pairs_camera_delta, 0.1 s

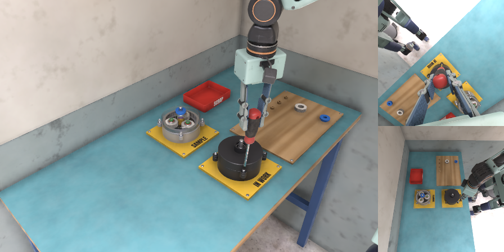R 157 -16 827, 1 80 60, -95 20 -26, 32. Base. Camera 1583, -1 -80 -60

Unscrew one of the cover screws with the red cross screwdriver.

position x=+0 y=-2 z=-4 rotation rx=+0.2 ry=+13.8 rz=+10.4 grip=-32
